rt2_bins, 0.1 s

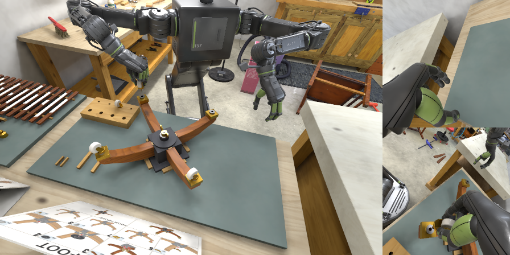R 266 -340 978, 0 1 -100, 25 97 1, 7, tips 16 31 124, 16 61 126, 7 45 63, -10 43 56, -22 42 51. L 500 101 944, 0 0 -100, -97 -26 0, 56, tips 15 -12 125, 24 -82 125, 7 -83 125, -10 -40 66, -21 -39 59. Base. Camera 922 -345 1385, -65 24 -72, 28 96 7

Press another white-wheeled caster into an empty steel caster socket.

0 128 127 127 129 127 127 255 128 128 128 128 128 128 128 128 128 128 128 128 128 128 128 128 128 128 128 128 128 107 128 128 128 128 128 128 128 128 128 128 128 128 128 128 128 128 128 128
